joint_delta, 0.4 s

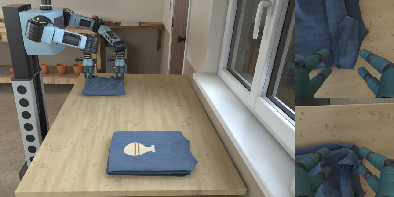R joints 71 -20 -108 86 69 -67 24, 232 213 830, 0 20 -98, 4 98 20, 50, tips 19 -33 131, 19 33 131, -19 33 131, -19 -33 131. L joints 71 46 -95 101 67 -84 -33, 446 225 830, 0 20 -98, 4 98 20, 50, tips 18 33 131, 19 -33 131, -19 -33 131, -19 33 131. Torso joints 720. Base. Camera 556 -1543 1450, 5 91 -41, 100 -4 3

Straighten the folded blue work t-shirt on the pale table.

R501500504502498503501505t500498500i500502500m500503500r500497500 L503501499504499493502505t500502500i500497500m500497500r500502500 B500500500
